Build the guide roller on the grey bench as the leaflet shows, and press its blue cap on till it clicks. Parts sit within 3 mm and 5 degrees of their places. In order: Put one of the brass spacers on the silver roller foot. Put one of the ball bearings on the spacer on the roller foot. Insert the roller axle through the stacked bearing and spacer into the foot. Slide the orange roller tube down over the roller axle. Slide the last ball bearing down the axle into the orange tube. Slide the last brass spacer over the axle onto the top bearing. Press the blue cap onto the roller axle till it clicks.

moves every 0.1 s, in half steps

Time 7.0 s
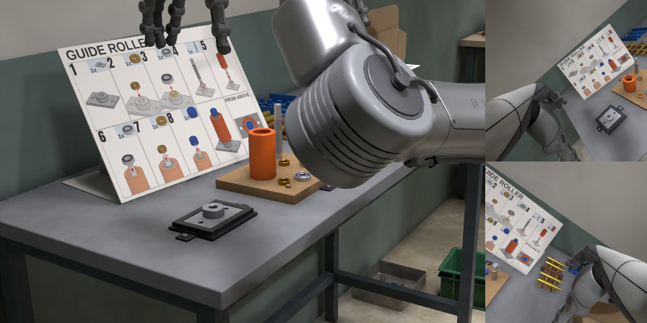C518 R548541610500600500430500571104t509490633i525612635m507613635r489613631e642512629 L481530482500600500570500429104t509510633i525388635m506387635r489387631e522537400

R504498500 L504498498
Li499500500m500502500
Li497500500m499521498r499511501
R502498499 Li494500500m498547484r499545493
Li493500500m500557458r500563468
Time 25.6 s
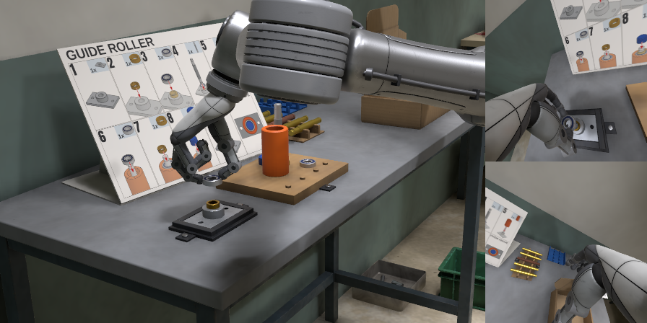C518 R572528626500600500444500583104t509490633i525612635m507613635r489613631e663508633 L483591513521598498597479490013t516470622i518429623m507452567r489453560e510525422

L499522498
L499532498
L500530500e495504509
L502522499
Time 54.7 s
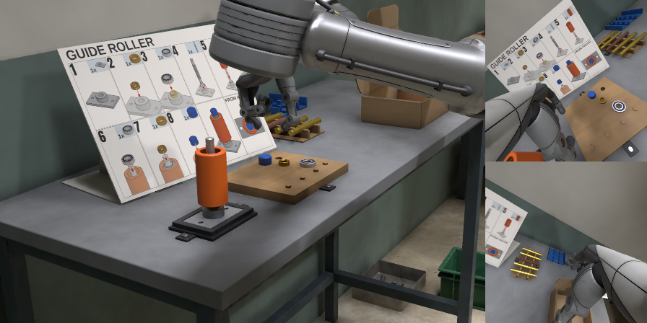C518 R572528626500600500444500583104t509490633i525612635m507613635r489613631e663508633 L511580547508599492575488435030t514482622i517419623m506453580r489457571e503522445

L563528576496506495500t500498500
L563528576498508494500t500497500i500501500
L563530574498508494500t500498501i500503500e492516603
L555530566498506494500t500491499i501511497m500500497r500500498e498512591
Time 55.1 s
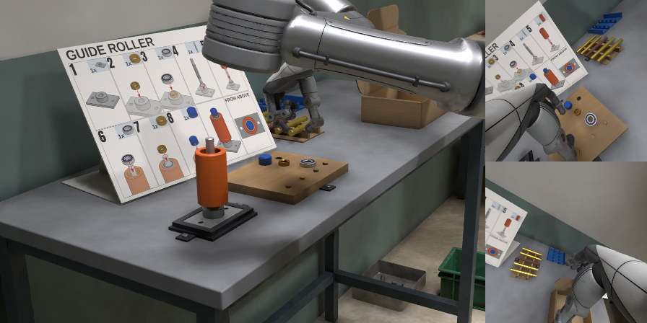C518 R572528626500600500444500583104t509490633i525612635m507613635r489613631e663508633 L523586563512599488571484432025t515479623i517422623m506453580r489457571e500525466

L545532553498504496500t500499500i500499500m500499500r500500501
L527532530499504498500m500500501r500500501
L511528511r500500501
L502518499
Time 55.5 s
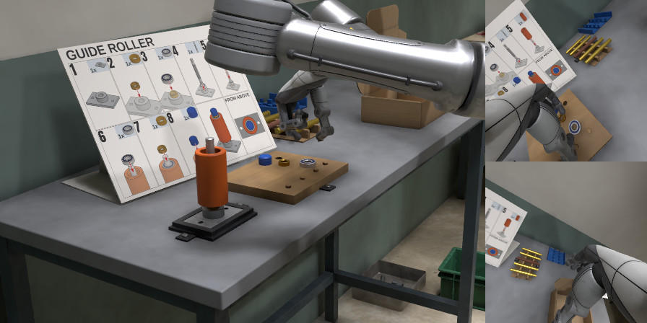C518 R572528626500600500444500583104t509490633i525612635m507613635r489613631e663508633 L528593569513598487570482431025t515478622i517420623m506453580r489457572e500528477

hold
L501500497
L502498499
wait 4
L501498497
L498498496
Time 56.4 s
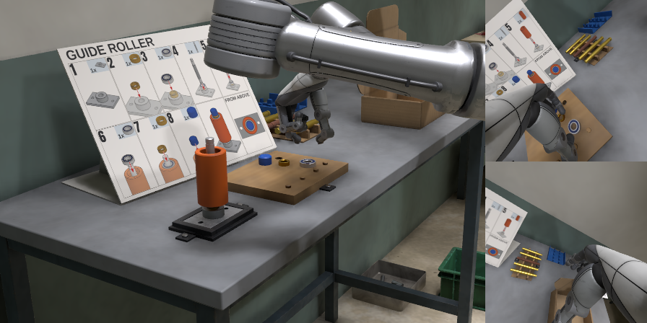C518 R572528626500600500444500583104t509490633i525612635m507613635r489613631e663508633 L528593569513598487570482431026t515478623i517420623m506453580r489457572e499529477

hold
hold
hold
L499514498
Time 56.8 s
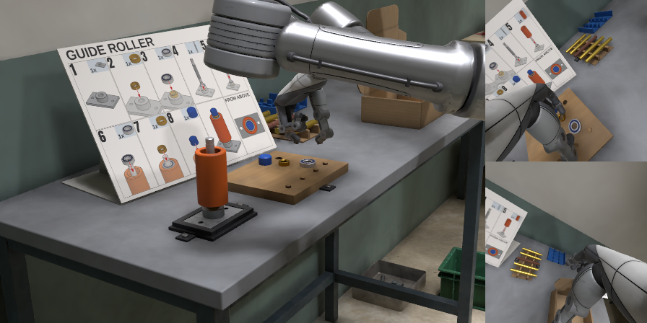C518 R572528626500600500444500583104t509490633i525612635m507613635r489613631e663508633 L528593568513598487570482431026t515478623i517420623m506453580r489457572e499529476

L498532496
L498542496
L499540498
L502530499
